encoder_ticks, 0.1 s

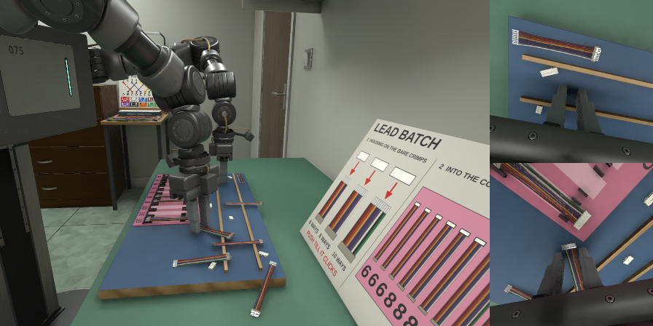R joints 107 3 -134 91 -49 12 -162, 561 -99 35, 9 -3 -100, 36 93 0, 23. L joints 101 24 -120 98 -63 6 0, 535 206 33, 0 0 -100, 30 -95 0, 15. Torso joints 643. Camera 750 -638 339, -16 95 -28, 98 18 2
3268,2079,526,3080,1495,2180,206,23,3193,2320,682,3158,1328,2120,2051,15,643

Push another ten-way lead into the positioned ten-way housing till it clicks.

3263,2078,525,3077,1497,2176,206,23,3193,2320,682,3157,1328,2120,2051,15,643
